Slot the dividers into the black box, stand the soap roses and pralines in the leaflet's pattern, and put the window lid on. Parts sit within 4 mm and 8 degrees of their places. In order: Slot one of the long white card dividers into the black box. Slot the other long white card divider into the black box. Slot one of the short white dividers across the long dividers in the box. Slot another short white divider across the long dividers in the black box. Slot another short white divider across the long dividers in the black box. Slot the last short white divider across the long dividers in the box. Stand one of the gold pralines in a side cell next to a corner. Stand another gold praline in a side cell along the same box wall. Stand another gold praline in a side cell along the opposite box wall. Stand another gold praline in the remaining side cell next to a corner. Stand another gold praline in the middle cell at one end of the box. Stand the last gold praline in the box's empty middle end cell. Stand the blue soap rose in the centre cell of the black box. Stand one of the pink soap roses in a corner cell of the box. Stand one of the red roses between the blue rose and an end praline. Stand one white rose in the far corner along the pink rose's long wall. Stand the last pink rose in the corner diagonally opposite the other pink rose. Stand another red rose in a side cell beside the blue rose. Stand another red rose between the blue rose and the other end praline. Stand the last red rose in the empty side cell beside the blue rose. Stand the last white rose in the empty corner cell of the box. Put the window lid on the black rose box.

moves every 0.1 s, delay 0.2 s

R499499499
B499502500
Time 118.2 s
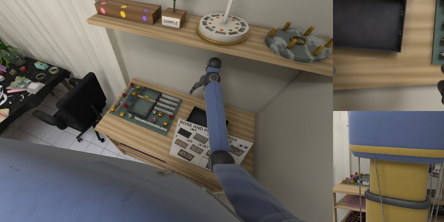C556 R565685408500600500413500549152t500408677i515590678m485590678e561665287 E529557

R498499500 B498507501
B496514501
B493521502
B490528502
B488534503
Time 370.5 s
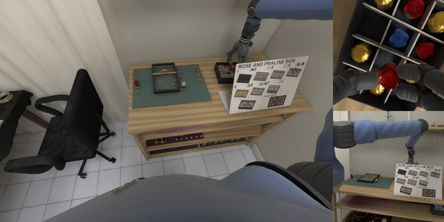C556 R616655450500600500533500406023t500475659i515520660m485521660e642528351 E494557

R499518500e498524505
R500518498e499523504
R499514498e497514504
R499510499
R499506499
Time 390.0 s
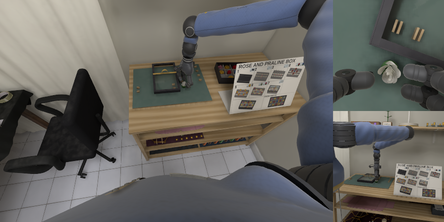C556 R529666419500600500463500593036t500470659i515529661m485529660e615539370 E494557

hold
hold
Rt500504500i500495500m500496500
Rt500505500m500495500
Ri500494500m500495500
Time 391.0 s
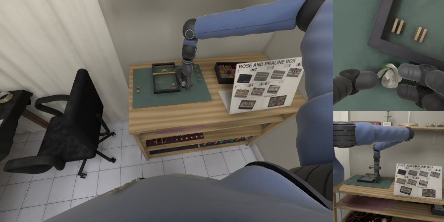C556 R529668419500600500463500593024t500475659i515521661m485522660e615541370 E494557

Rt500503497i500497497m500498498
Ri500498499
Rt500504499i500497499m500497499
hold
hold
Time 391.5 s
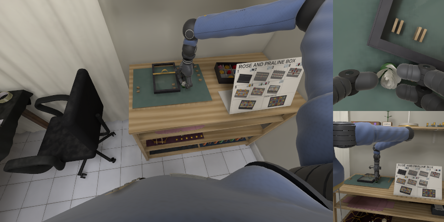C556 R529668419500600500463500593024t500475658i515520660m485521660e615541370 E494557

R499490499i500496499
R499480499e503489498
R499470499500497500500e501482498
R500466499499492500500e503482497
R506472501499480499500e502482497
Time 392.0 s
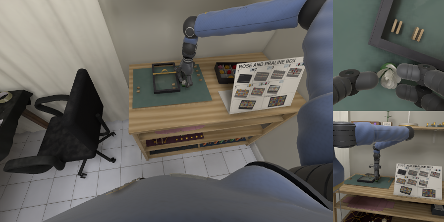C556 R529664419500600500463500593023t500475659i515520660m485521660e616538369 E494557

R513483502499468499500e501483497
R516491503498463499500
R518495504498462498500
R518498504499462498500
R517498503499462498500e503490497
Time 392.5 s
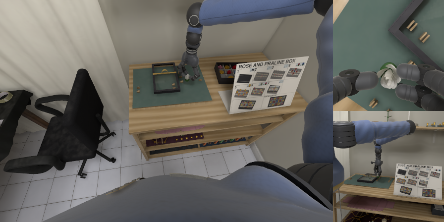C556 R534652421501600499427501568023t500475659i515520661m485521660e618528367 E494557

R517498502499462498500e502488497
R516498503500463498500e503488496
R516498503500463498500
R516498502500462498500
R515498502501462498500
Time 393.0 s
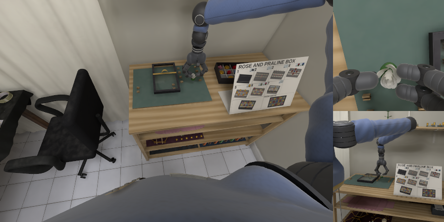C556 R544652423505600500400505502023t500475659i515520661m485521660e620522365 E494557

R515499502501462498500e509491493
R515498502501462499500e512496492
R514498502501463499500e520507490
R515499502502463499500
R515499502502462499500
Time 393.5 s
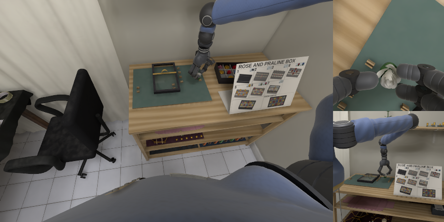C556 R553652425506600505425508435023t500475659i515520661m485521660e624517361 E494557

R515498502502462499500e522512488
R515498502502462499500
R516499502502462500500
R515498503502462500500
R515498502501462500500e516498487
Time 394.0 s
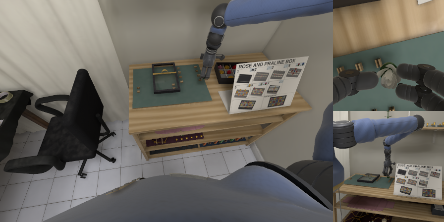C556 R562652427502599511487511401023t500475659i515520661m485521660e635521355 E494557

R516498503501462501500e513495488
R516498503502463501500
R517498503502462501500
R518498503501462501500
R517498504501463502500
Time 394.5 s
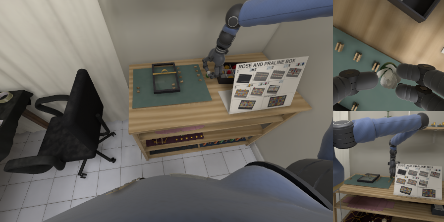C556 R570652429492599512556514418023t500475659i515520661m485521660e644518347 E494557

R518499504501462502500e500494498
R518498504501462502500e495492502
R519497504500463501500
R522498504500464501500
R528498506500471501500e498507504
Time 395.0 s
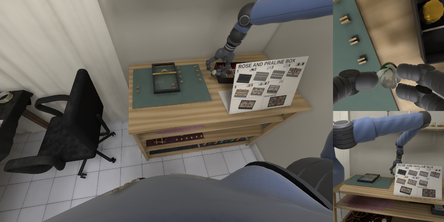C556 R580652431483598504596518477023t500475659i515520661m485521660e645515344 E494557

R534498508500480500500e505518501
R536501507500489500500e510524498
R532502506e511525497
R522503504e507521499
R511505502e502516502
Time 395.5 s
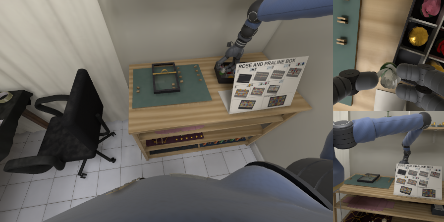C556 R597652435481598496595519523023t500475659i515520660m485521660e647519344 E494557

R504503500e499509503
Re498504503
R499498499
hold
R499499499
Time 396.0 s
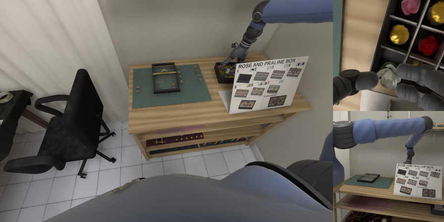C556 R604654436481598495595519523023t500475659i515520660m485521660e650524343 E494557

R498503499
R498508499
R498512499m500496498
R499514499
R499514499
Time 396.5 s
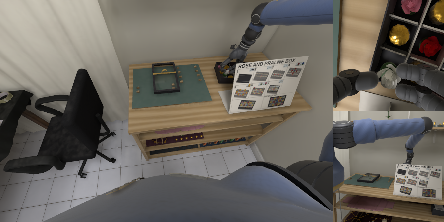C556 R603658436482598495596519523023t500475659i515520660m485521660e649526344 E494557

R499512498
R499508498
R499504499
R499501499
hold
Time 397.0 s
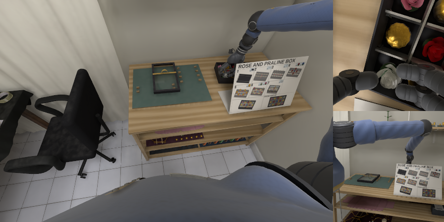C556 R603665436482598495596519523023t500475659i515520660m485521660e649530345 E494557

hold
Rt500503499i500498499m500497499
Rt500501500i500499500m500499500
Rt500499500i500501500m500501500
Rt500498500i500502500m500503500
Rt500496500i500504500m500504500
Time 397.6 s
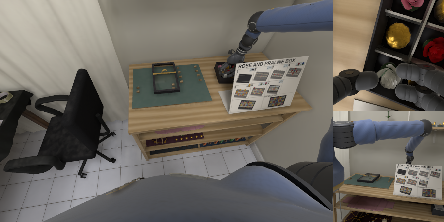C556 R603665436482598496596519523023t500475659i515520661m485521660e649530345 E494557

Rt500494500i500509500m500507500
Rt500496500
hold
hold
Rt500499500
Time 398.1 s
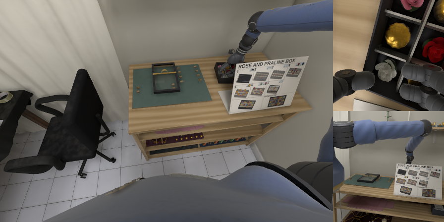C556 R603665436481598496596519523035t500470659i515528661m485528660e649530345 E494557

hold
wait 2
R499493499
R499486499
R500479499t500501500
R500477499500499499500
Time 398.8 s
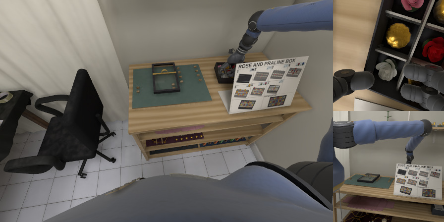C556 R603664436481598496596519523037t500469658i515529661m485528660e649530345 E494557

R498481499501499495500e497496502
R497487499502500491500e496501504
R497491499503500488500e492498507
R498492499503500488500
R498495498501500492500
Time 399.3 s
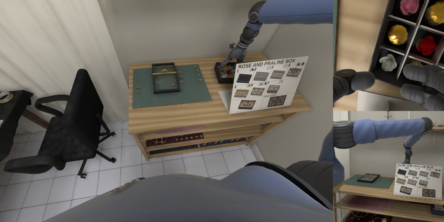C556 R603655436490600498597510523036t500470658i515529661m485529660e650526344 E494557

R499497498500500497500
hold
hold
hold
Rt500493508i500507507m500507507
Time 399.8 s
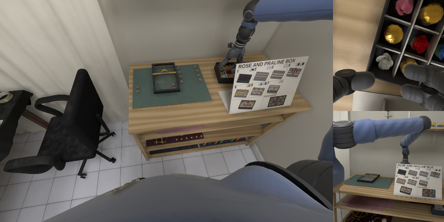C556 R603654436500600500597500524036t500470658i515529661m485529660e647524346 E494557

Rt500476517i500526517m500526517
Rt500453520i500547519m500548519
Rt500452512i500552510m500553511
Rt500462502m500537502
Rt500480497i500518498m500518498
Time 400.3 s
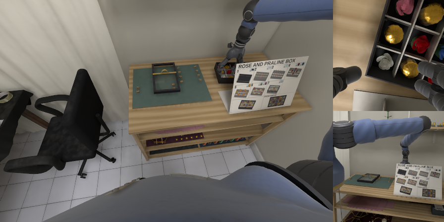C556 R603654436500600500597500524104t500437679i515563680m485563679e647524346 E494557

hold
Ri500502499
R500498499t500503500i500496500m500496500
R508499499500502500500t500512500i500488500m500488500
R518499499500504501500i500489500
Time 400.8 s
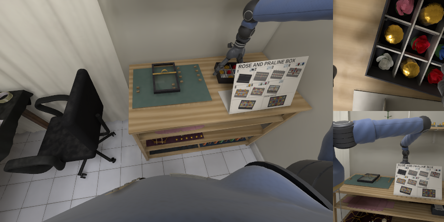C556 R603654436500600500597500524152t500409677i515590678m485591678e647524346 E494557

R530499499500506501500t500510499i500490499m500490499
R540498500500509501500t500507499i500490499m500490499
R547498500500511502500t500506499i500489499m500490499
R551498500500513503500t500506500i500488500m500489500
R553498500500514503500t500506500i500488500m500488500e513509488
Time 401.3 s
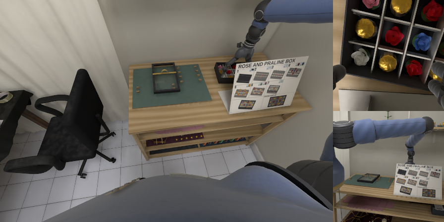C556 R619654436498600500599502512127t500424677i515573678m485573678e652526341 E494557

R554498500500515502500t500507500i500487500m500488500e511507489
R554497501501514502500t500508500i500488500m500488500
R552498500501513502500t500508500i500488500m500488500
R546498500501511502500t500509500i500488500m500488500
R538499500500509501500t500509500i500488500m500488500
